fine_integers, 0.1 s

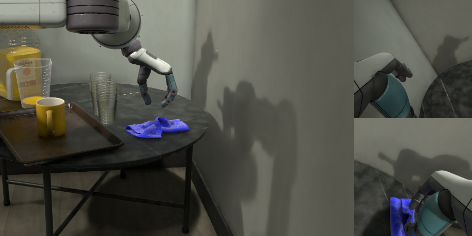R 913 -316 498, 1 -3 -100, 64 -76 3, 31, tips 21 32 153, 30 83 154, 5 84 154. L 790 99 855, 14 0 -99, -99 0 -14, 119, tips 21 14 152, 30 -130 154, 6 -130 154. Camera -138 -1476 1001, 66 67 -34, 72 -69 4
91340,-31628,49828,29257,10672,13,3077,2131,3232,15347,2968,8340,15443,548,8359,15447,78972,9936,85511,-21522,21477,-1538,11900,2139,1352,15194,2993,-12960,15360,582,-13011,15448

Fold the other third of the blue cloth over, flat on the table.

90968,-32058,50128,27098,15509,153,3080,2149,3167,15355,2969,8350,15529,549,8352,15450,78972,9974,85520,-21521,21466,-1534,11900,2135,1351,15194,2995,-12960,15360,582,-13011,15448
